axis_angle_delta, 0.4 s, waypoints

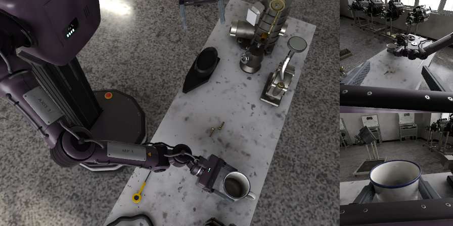R 767 -161 851, 98 -3 -18, -3 -100 0, 80. L 461 210 1114, 54 -78 -33, -83 -56 -3, 110. Camera 641 -412 1747, -19 40 -90, 90 44 1

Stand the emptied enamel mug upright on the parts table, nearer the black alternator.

right position: -0.1 0.1 -0.4; gripper: 6.0
left position: 0.0 0.0 0.0; rotation: 0.39 -0.91 -0.11 0.1
